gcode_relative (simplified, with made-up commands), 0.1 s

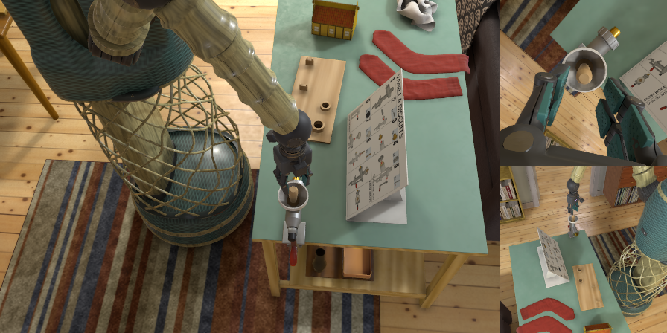R 513 -465 316, -1 -1 -100, 87 49 -2, 46. Base. Camera 568 -1109 1489, -12 50 -86, 99 9 -9

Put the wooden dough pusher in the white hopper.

M2
